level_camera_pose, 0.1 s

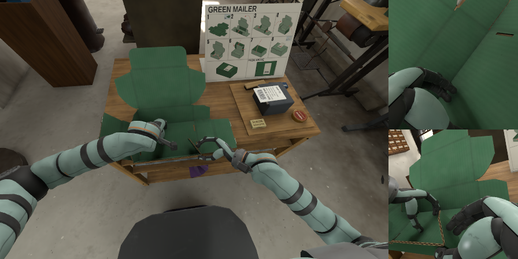R 36 476 181, -90 41 -13, -14 0 99, 28, tips 13 21 104, 18 60 104, 4 64 105. L -104 521 264, 0 100 -1, -3 -1 -100, 55, tips 13 -6 104, 18 -75 105, 3 -71 104. Base. Head -8 46. Camera 535, 3 87 49, 100 -4 0
R509619295410541487486500599028t500500500i500500500m500500500 L474630316500600499497499400055t500500500i500500500m500500500 B500500500 E500500

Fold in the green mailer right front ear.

R515618296410541487486500599041t500491501i500507501m500503501 L474633316500600496496496400059i500498500m500493503 E501500
